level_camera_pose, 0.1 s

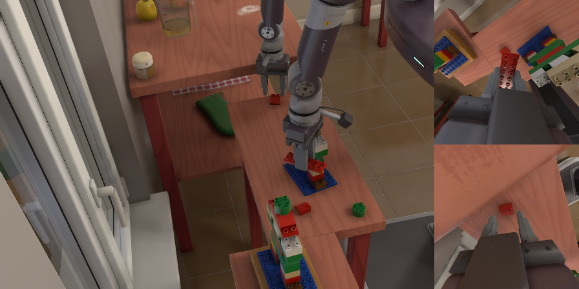R 67 949 1323, 0 100 0, 97 0 -25, 45. L 105 828 871, 0 100 -1, 52 1 85, 30. Base. Camera 1759, -8 65 75, 99 12 0
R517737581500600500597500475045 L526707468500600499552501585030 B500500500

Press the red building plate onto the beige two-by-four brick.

L527700473500600500565500576001
